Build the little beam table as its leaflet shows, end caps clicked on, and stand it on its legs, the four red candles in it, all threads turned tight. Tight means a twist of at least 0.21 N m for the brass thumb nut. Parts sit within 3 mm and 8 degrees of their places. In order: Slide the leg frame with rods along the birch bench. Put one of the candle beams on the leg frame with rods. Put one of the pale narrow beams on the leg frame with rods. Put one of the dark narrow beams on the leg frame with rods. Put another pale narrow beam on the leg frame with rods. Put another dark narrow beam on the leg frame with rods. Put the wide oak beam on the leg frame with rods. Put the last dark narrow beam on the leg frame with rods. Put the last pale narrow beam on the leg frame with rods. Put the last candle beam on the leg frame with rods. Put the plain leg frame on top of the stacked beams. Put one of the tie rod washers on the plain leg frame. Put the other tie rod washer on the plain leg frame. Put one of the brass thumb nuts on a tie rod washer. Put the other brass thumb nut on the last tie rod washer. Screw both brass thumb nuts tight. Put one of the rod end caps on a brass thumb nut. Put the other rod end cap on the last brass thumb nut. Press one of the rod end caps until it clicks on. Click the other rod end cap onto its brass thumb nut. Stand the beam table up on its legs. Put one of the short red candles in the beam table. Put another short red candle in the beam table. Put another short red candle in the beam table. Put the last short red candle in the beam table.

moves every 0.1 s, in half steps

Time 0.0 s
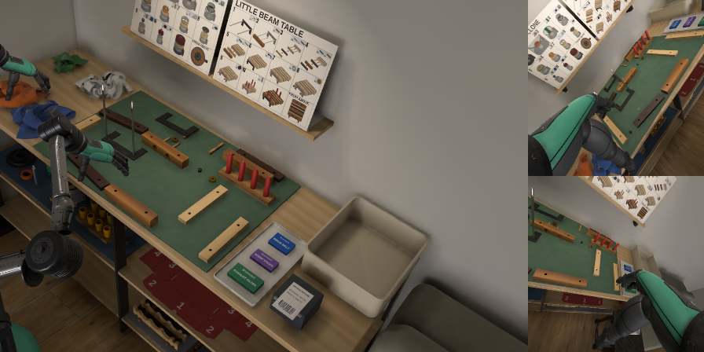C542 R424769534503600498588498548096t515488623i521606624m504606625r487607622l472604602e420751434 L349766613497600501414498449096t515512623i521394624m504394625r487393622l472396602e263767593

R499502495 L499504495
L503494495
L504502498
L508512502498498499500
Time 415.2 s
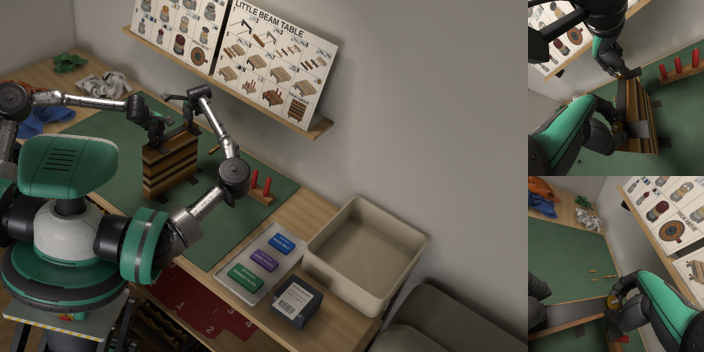C542 R477790631499600500484500599017t513532623i525566625m506562624r490543556l478542551e517758532 L451790602500600500472500404018t520469624i523437625m505435624r490457556l478458551e361734559

R498500499500524500500t510527489 L500500500498526499500
R499500502500524500500 L500500500498524499500
R497500501500516500500 L499500502500516500500t493474489m501513495
Rt511524490i496483494m500492496 Lt494474489i498507498m500516493
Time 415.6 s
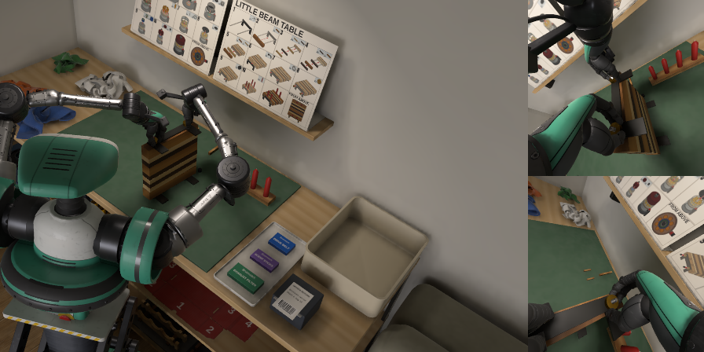C542 R476790631499600501497499600017t514533623i525567625m506562624r490543556l478542551e516757532 L451790602500600500459500409014t516467623i523442623m506434625r490457556l478458551e357737561

Lt496475489i499504499m500517493
Rt509523491m500493497
Lt497476490i499503499
R500500500t504512496i498490498m500496499 Lt498488496i500501500m500509497
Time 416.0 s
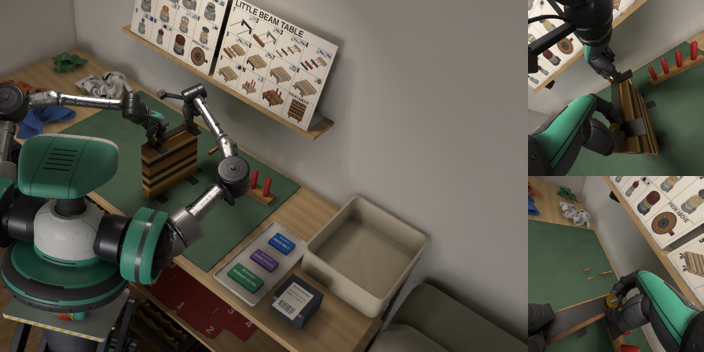C542 R477790631499600501497499600017t516533623i524568625m506562623r490543556l478542551e516757532 L451790602500600500459500409014t516467623i523442623m507433625r490457556l478458551e357737561

Rt499500500i501500500m500500501 Lt500501500i500499500m499500500
Rt499499500i500501500m500501500 Lm499499500
Rt499499500i500501500m500502500 L500500500t500501500i500498500m500499500
Rt500498500i499502500 Lt499501500i500498500m500498500
Rt500498500i500502500m500503500 Lt499502500i500497500m500497500
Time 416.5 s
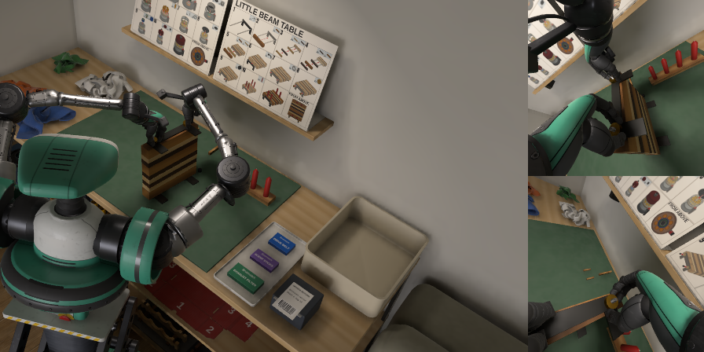C542 R477790631499600500497500600022t515530623i524570626m506564624r490543556l478542551e516757532 L451790602500600500459500409019t516470623i523440623m506431625r490457556l478458551e357737561

Rt500490500i500506499m500508500r500498504l501498502 Lt499509500i500490501m500493500r500502504l501502502
Rt500488501i500504500m500508501r500499503l500499503 Lt499511501i500489502m500495500r500501503l501503503
Rt500488501i500501500r500498507l501498506 Lt499511501m500498500r500502507l501502506
Rt500495501l500500504 Lt500504501i500495501
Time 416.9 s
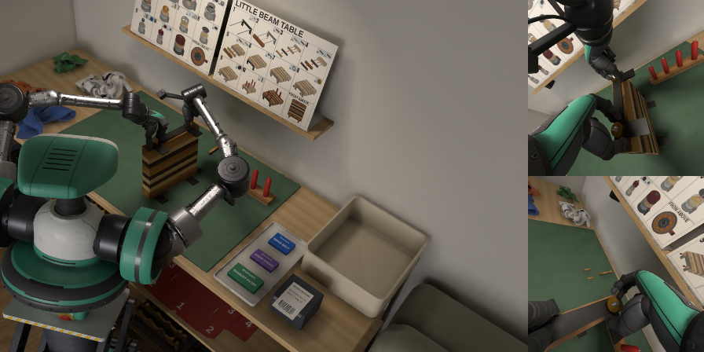C542 R477790631499600500497500600039t515520624i524575626m506572625r490542560l478540554e516757532 L451790602500600500459500409037t515480624i523430625m506426625r490459560l479461554e357737561

Rr500500504l500499502 Lr500500504l500500503
Rt500502500m500501500r500500502l500500502 Lt500498500r500500502l500500502
Rt500503500r500500502 Lr500500502l500500502
hold
Rr500500502l501500501 Lr500500502
R501498498500498500500t500502500i500499500m500499500r500499501l501499502 L498500499500498500500r500501501
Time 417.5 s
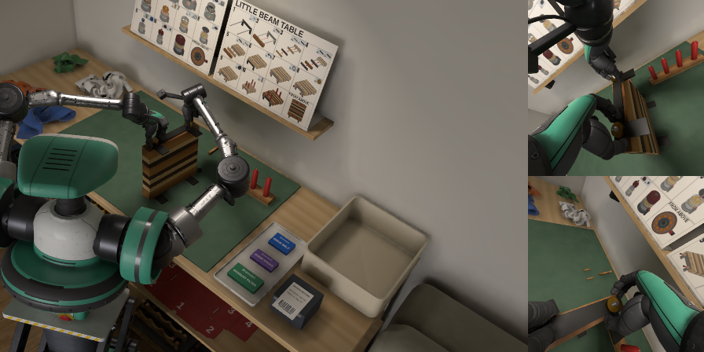C542 R477790631499600500497500600039t515520625i524573626m506573625r490541565l478540558e516757532 L451790602500600500459500409038t515480624i523427625m506426625r490459565l478461559e357737561

R499498497499482497500t500505499i499497499l501499501 L497498501500482500500t500495499i500502499m500502499e512488491
R499498497499464497500t500508498i499496499m500497499r500500498l500500499e505508499 L495498501500464500500t501490498i500504499m500505498r500500497l501500498
R498500499500452500500t500501500i500499500m500499500r500500501l500500501 L497498501500452500500t501486497i500506499m500507498
R500498500500450500500t500498501i500501501r500500501l500500501 L498498499500450500500r500500497l501499497
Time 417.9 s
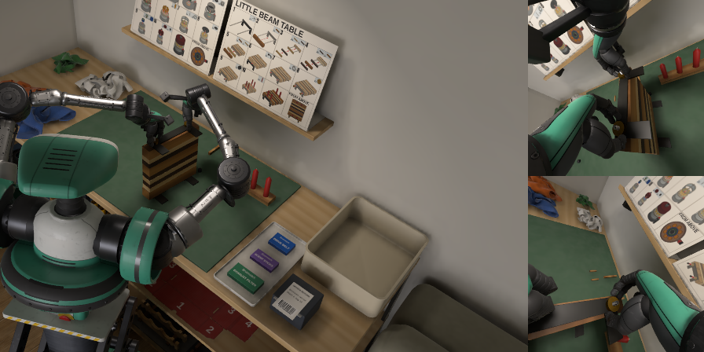C542 R477790630500600500477500597030t515525623i523570625m506571624r490540565l479539558e517758532 L450790602500600500478500402027t515473623i523431624m506431624r490460564l479461558e361734559

R498502499500452500500r500500501 L500500500500452500500t499506502i500497501m500497502r500500502l500500502
R498500499500456500500t500499500 L502498501500456500500t500508502m500496502r500500502l500500502
R500500500500472500500 L502500501500470500500t501509502
Lt501503500r500500501l500500501
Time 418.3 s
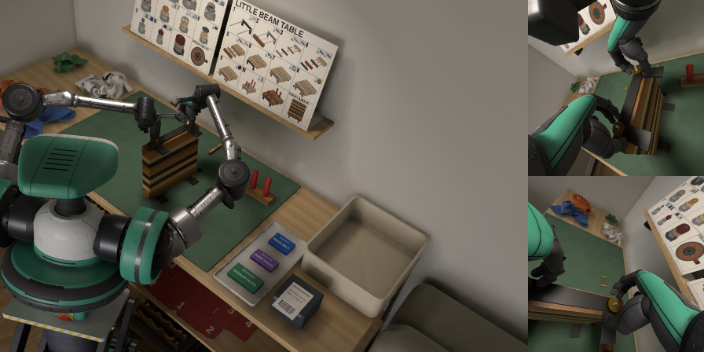C542 R476790630500600500451500587035t515522624i523572626m506572625r490540566l479539560e516762534 L451790602500600500507500400035t515479625i523429625m506429625r490460565l479461559e369732557

R500500500500498500500 Lt500499500r500500501
Li501500500
hold
hold
Rt500502500i500497499m500498500 Lt500497500i500503500m500502500
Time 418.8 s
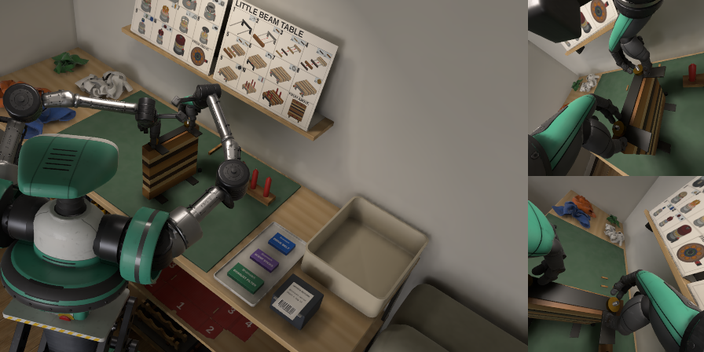C542 R476790630500600500450500587034t515522624i523572626m506572625r490540566l479539560e516762534 L450790602500600500508500400034t515478625i524429625m506429625r490460566l478461559e369732557

Rt500503500m500499500 Lt500495499i499502500
Rt501511498i500493499m500496499r500500498l500500498 Lt501490498i499504499m500504499r500500498l501500498
Rt502519495i499490498m500492497r500500497l501500497 Lt500499500i500501500m500501500r500500501l501500500
Rt502522494i499489498m499490497r500500497 Lt501501500i500502500m500502500
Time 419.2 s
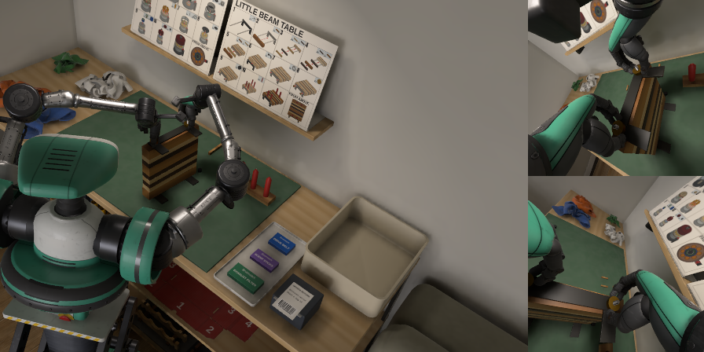C542 R476790630501600500450500587022t516530623i523566625m506567623r490540564l479539558e516762534 L450790602500600500508500400026t515472624i523432625m506432625r490460566l479461559e369732557

R500498500t503529488i498485495m499487495r500500497l501501497 Li500503501m500504501r500500501l500500501
Rt503534484i498482493m499486494r500500497 Li500504500
Rt503536483i497480493m500484494r500500497l500500498 Li500505500m500505500
Ri497480493r500500497l500500498 Lt500493499i500503499m500504498
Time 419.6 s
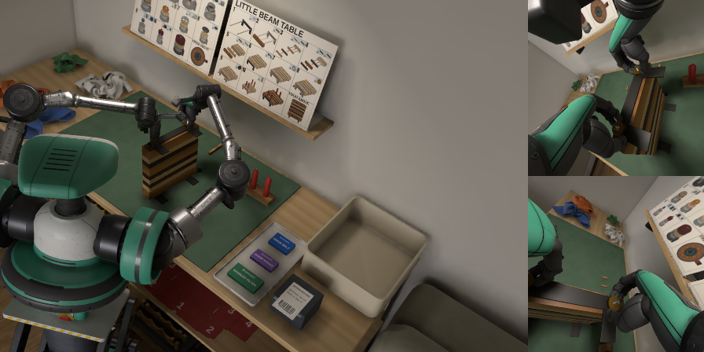C542 R477790630500600500450500587019t516531623i523565625m506565623r490540561l479540555e516762534 L450790603500600500508500400025t515475624i524435626m506435626r490460566l479461559e369732557

Rl500500498 Lt502477494i499510497m500511495r500500497l500500498
Rr500501497l500501498 Lt504464486i498517494m500517492l501500497
Rt503535484i498481493m499486494l500501498 Lt504463483i497519493m499519491r500500497
Rt503533485i498482494r500501498l500501498 Lt504463483i497521492m499520491r500500497l501499497
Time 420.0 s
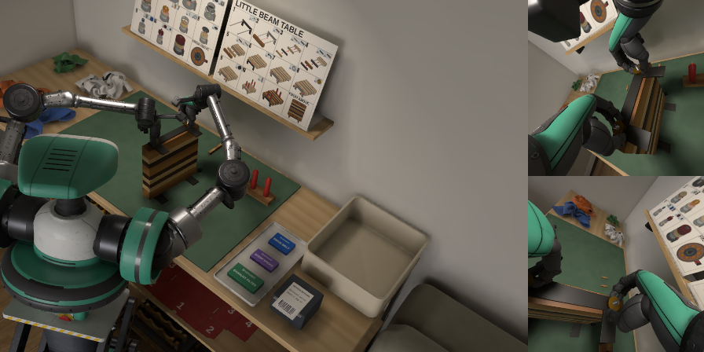C542 R476790630500600500450500587019t516531623i524564625m506564624r490541558l478541552e516762534 L450790602500600500508500400018t516470624i524436625m505437625r490460563l479461557e369733557

Rt503532486m500487495r500501498 Lt503467486i497519493m499518492r500500497
R500498500500502500500t502528488i497485495m500490496l500501499 Lt502472489i497516495m500515494l500500498
R500500500500514500500t502530487i497484494m500489496r499501499 Lt502475491i496513496m500513495r500500497l500500498
R500500500500526500500t502529488r499502499e505484491 Lt501483495i497509497m500509497l500500498
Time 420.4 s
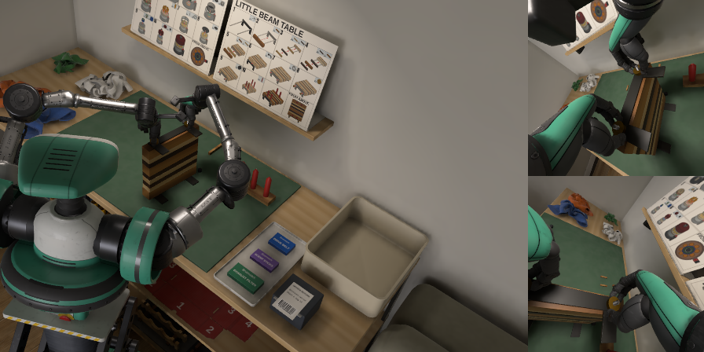C542 R476790630500600500455500589019t515530623i523564625m505564624r490542556l478542551e516762533 L450790602500600500508500400019t516471624i524436625m505437625r490460560l479460554e369732557

R500500500500534500500t502526490i498486495m500491496 Lt501484495m501508497r500499497l500499498
R501500503500536500500t504528489i498485495m500489496 Lt500485495l500499498
R501500503500534500500i498486495 Lr500499498
R503500502500530500500t507527489 Lt501481494i498511497m500510496r500499498l500499499
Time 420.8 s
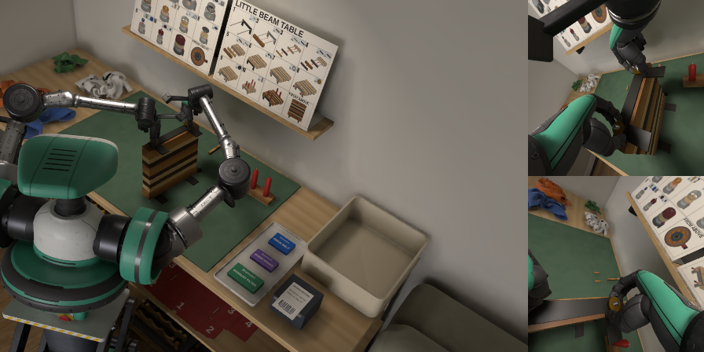C542 R476790630500600500476500597019t511530623i524563625m506565624r490543556l478542551e517759532 L450790602500600500508500400020t516471624i524436625m506437625r490459557l478459552e369732557

R503500502501520498500 Lt501478493i498512496m499511495l500499499
Lt501476492i498513496m499512495r499499499
Rt510526490i497488496 Lr499498499
hold
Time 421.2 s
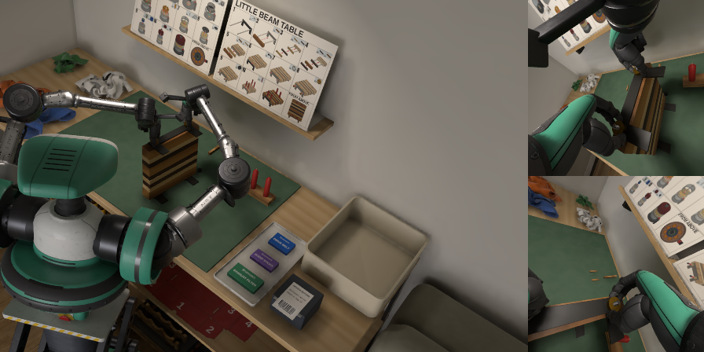C542 R476790630501600500482500598019t511530623i524563625m506565624r490543556l478542551e517758532 L450790602500600500508500400019t516471624i524436625m505437625r490457556l478458551e369732557

Lt501477492
hold
R502500501500508500500
R502500501500516500500 Lt501478493m500511495
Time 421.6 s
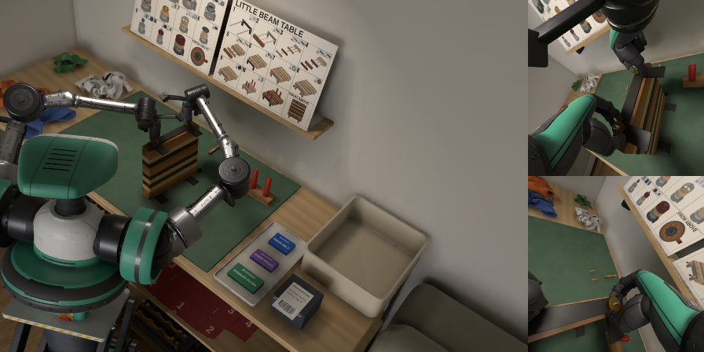C542 R476790630500600500485500599019t512530623i524563625m506565624r490543556l478542551e517758532 L450790602500600500508500400019t516471624i524436625m505437625r490457556l478458551e369732557

R502500501500524500500
R502500501500526500500t510526490m500490496
R503500502500522500500 Lt501479493i498512496
hold
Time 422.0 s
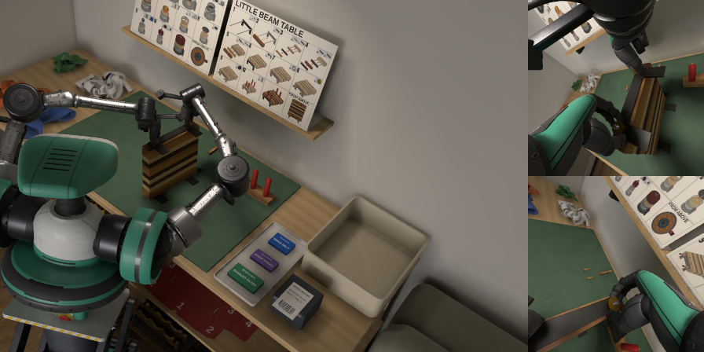C542 R476790630500600500499500600019t514530624i523564625m506564624r490543556l478542551e516756532 L450790602500600500508500400019t516471624i524436625m505437625r490457556l478458551e369732557

hold
R502500501 Lm500510496
hold
hold
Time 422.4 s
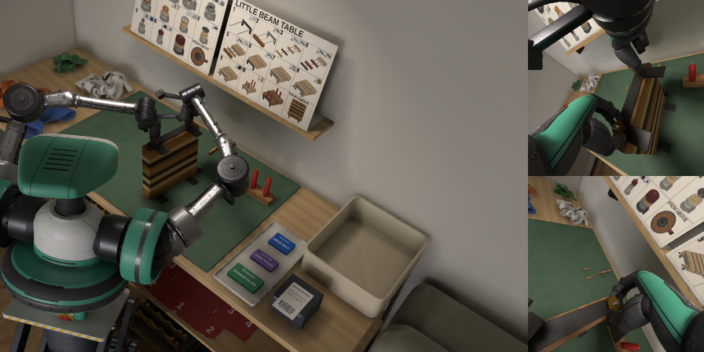C542 R476790630500600500500500600019t515530624i523564625m506564624r490543556l478542551e516756532 L450790602500600500508500400019t516471624i524436625m505437625r490457556l478458551e369732557

hold
Rt506524491m500492496
Rt503511497i499494499m500496499
Rt499500500i500501500m500501500
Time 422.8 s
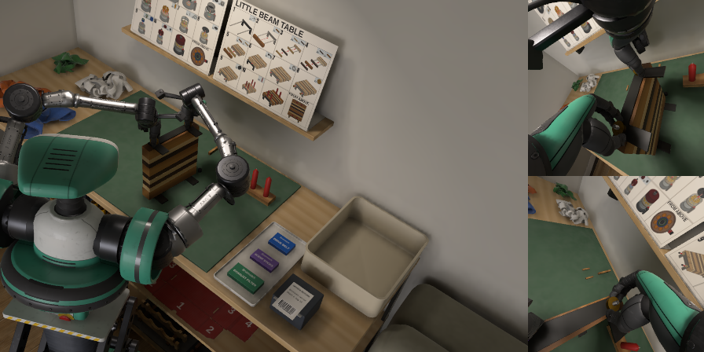C542 R476790630500600500500500600020t516529624i523564625m506564624r490543556l478542551e516756532 L450790602500600500508500400019t516471624i524436625m505437625r490457556l478458551e369732557

Rt500499500
Rt500499500i500502500m500502500
Rt500499500i500502500m500502500
Rt500497500i500504500m500504500
Rt500494500i500505500m500505500r500498504l501498502
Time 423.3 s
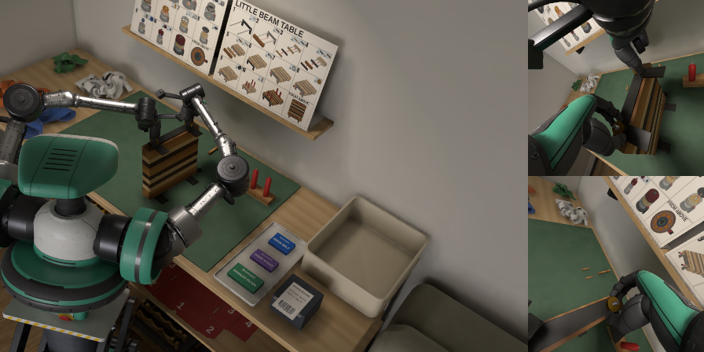C542 R477790630500600500500500600028t515526624i524568625m506568624r490543556l478542551e516756532 L450790602500600500508500400019t516471624i524437625m505437625r490457556l478458551e369732557

Rm500504501r500499503l501497503
Rt500497500m500503501r500498507l500499504
Rr500500504l500499503
Rr500499503
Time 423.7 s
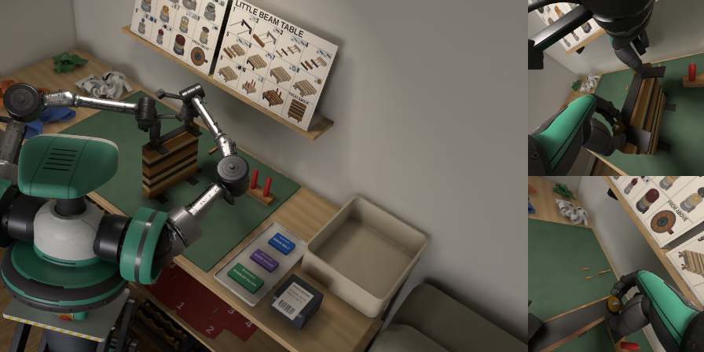C542 R477790630500600500500500600035t515521624i524571625m506572625r490541562l478539555e516756532 L450790602500600500508500400019t516471624i524437625m505437625r490457556l478458551e369732557

Rr500500502l500500502
Rr500500502l501500502
Rr500500502
Rr500500502l501500502
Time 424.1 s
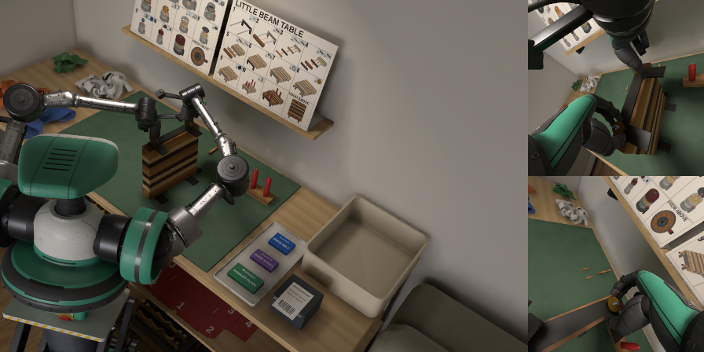C542 R477790630500600500500500600035t515521624i524571625m506572625r490541564l479539557e516756532 L450790602500600500508500400019t516471624i524437625m505437625r490457556l478458551e369732557

hold
Rl500500502
Rr500499501
hold
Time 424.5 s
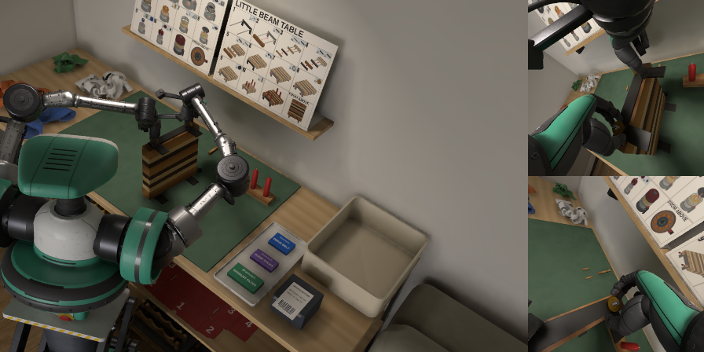C542 R477790630500600500500500600035t515521624i524571625m506572625r490540566l478539559e516756532 L450790602500600500508500400019t516471624i524437625m505437625r490457556l478458551e369732557

hold
hold
R500498500500476500500t500501500e505504496
R500498500500454500500 Le500494496
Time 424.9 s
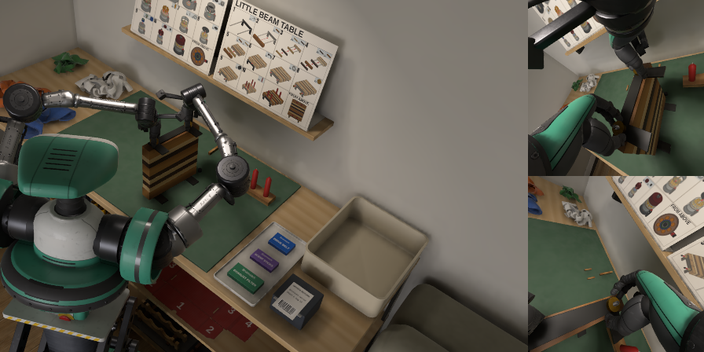C542 R476790630500600500490500600035t515522624i524571625m506572625r490540566l478539560e516756532 L450790602500600500508500400019t516471624i524437625m505437625r490457556l478458551e369732557

R502498501500440500500
R500498500499440502500
R500502500499442502500 Lt499482494i498511497m501508497
R498500499500450500500t500499500
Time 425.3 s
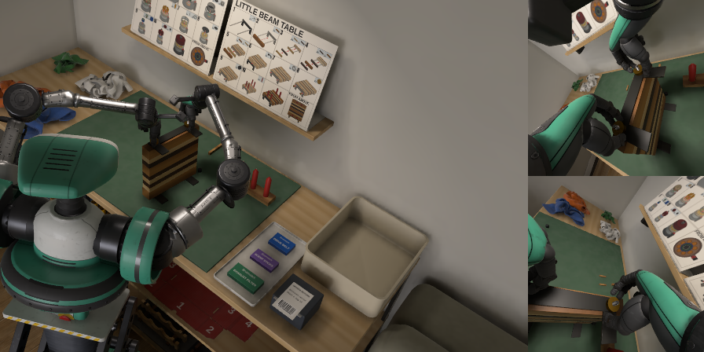C542 R477790630500600500452500588034t515522624i524571625m506572625r490540566l478539560e516761533 L450790602500600500508500400020t515471624i524437625m506437625r490457556l478458551e369732557

R500498500500468500500t500504500i500498500m500498500r500500499l500500499
R500498500500486500500t500509498i500495499m500495498r500500497l501500498 Lt500480493i497511496m500509496
Rt501518496i499491498m500491497l501500497 Lt500479493
Rt500499500i500499500m500499500r500500501l500500501
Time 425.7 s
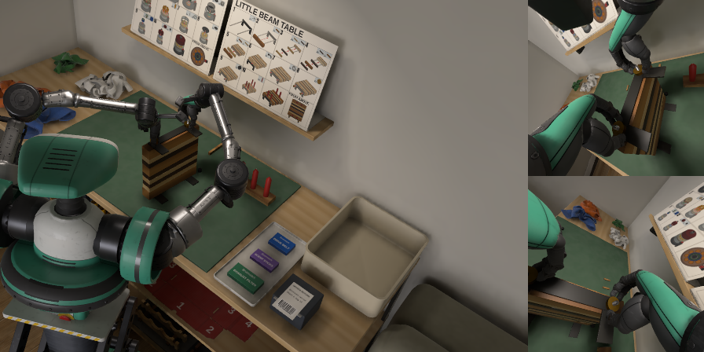C542 R477790630500600499444500583022t515529623i523566624m506565623r490540564l479539557e515762535 L450790603500600500508500400020t515471624i523437625m507436625r490457556l478458551e369732557

Rt500503500i500500501m500500501r500500501l500500501 Lt501478493i498512496m499510496
Rt501509498i500497499m500498500r500501498l500501499 Lt501477492i498513496m499511496
Rt502523493i499489497m500490497r500500497 Lt502476492
Rt504535485i498483494m499485493r500500497
Rt504534484m499486493r500500497l501501498 Lm500512495
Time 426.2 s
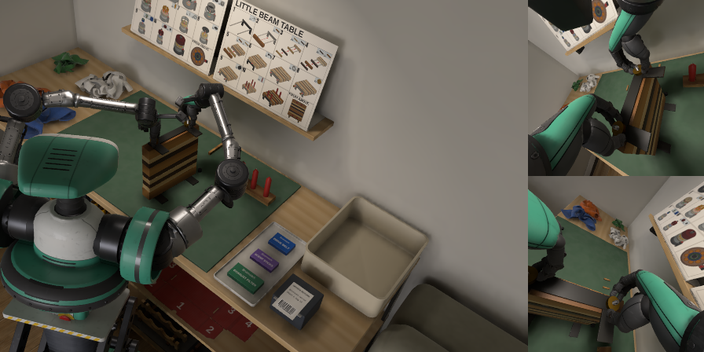C542 R477790630500600499444500583019t516531623i524565624m506564624r490540562l479540556e515762535 L450790602500600500508500400019t515471624i523436625m506436626r490457556l478458551e369732557

Rt504536483i497481494m499484493l501501498
Ri497480493r500500497l501501498 Lt502478492
R500498500500504500500r500501497l500500498
R500500500500516500500l500500498 Lt501479493m500511496
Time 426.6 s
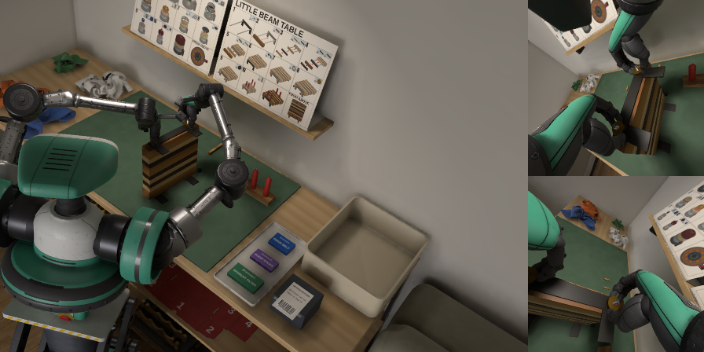C542 R477790630500600499445500584018t515531623i523565625m505564624r490541559l479541554e515762534 L450790602500600500508500400020t515471624i523436625m506436625r490457556l478458551e369732557

R500500500501530498500t504534484i498482494m501485494r500501498l500500498
R500498500501538498500t505532485i498483494m501486494r500501498l500501498
R502500501500542500500t506531486e507480488
R502500501500542500500t507529488i497485495m499486494r499501499
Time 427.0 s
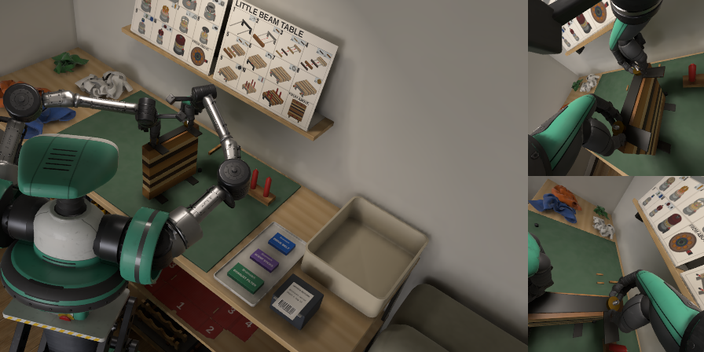C542 R476790630500600500468500595018t512531623i525564625m507565624r490542556l478542552e517760532 L450790602500600500508500400020t515471624i523436625m506436626r490457556l478458551e369732557

R502500501500542500500t507528489i497487496r499501499l500500499
R502500501500542500500t508527489m499487495
R502500501500538500500t508527490m500488495
R502500501501526498500t510526490i497489496r500501500
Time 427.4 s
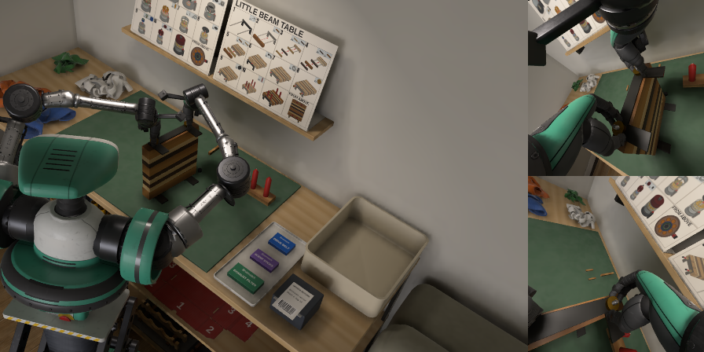C542 R477790630500600500494500600018t512531623i524565625m506563624r490543556l478542551e517757531 L450790602500600500508500400020t515471624i523436626m506436626r490457556l478458551e369732557

Rt509525491i497487496m500491496
Rt510524491
Lt501480493i499512496m500510496
hold
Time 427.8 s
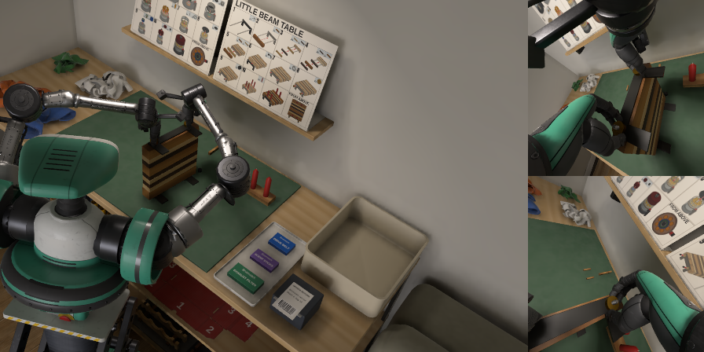C542 R477790630500600501496499600018t513531623i524565625m507563624r490543556l478542551e516756531 L450790602500600500508500400020t515471624i524436625m506436626r490457556l478458551e369732557

hold
Rt505513496i499493498m499496498
Rt499500500i500499500m500499500
Rt500499500i500501500m500501500
Rt500499500i500502500m501502500
Rt501499500i500502500m500502500
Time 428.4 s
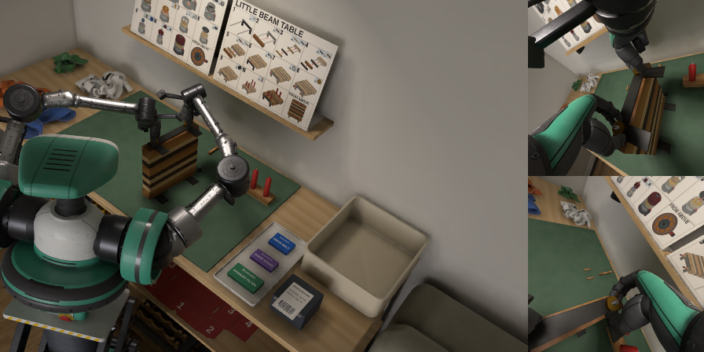C542 R477790630500600500496500600023t512528624i524567625m507565624r490543556l478542551e516756532 L450790602500600500508500400020t515471624i524437625m506436626r490457556l478458551e369732557

Rt501498500i500503500m500503500
Rt502493500i500505500m500507500r500498503l500499503
Ri499504500m500507501r500499503
Rt502496501m500504501r500498507l501498506
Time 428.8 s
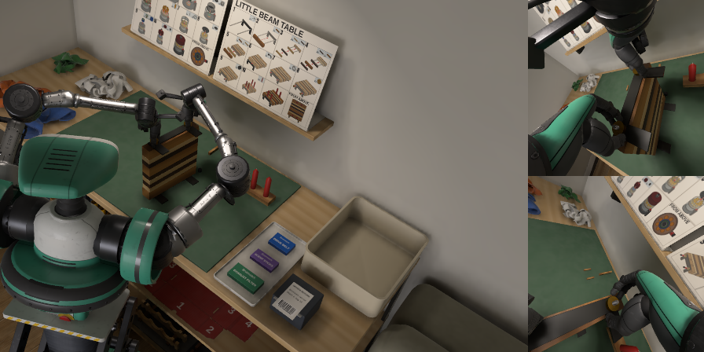C542 R477790630500600500496500600035t514522624i524572625m507572625r490542559l478541553e516756532 L450790602500600500508500400020t515471624i524437625m506436626r490457556l478458551e369732557

Rr500500504l501499504
Rr500499503l500500503
Rr500500502l500500502 Lt502480493
Rr500500502
Rr500500502
Rr500500502l501500501
Rt500503500i500497500m500497500r500499502l501499502
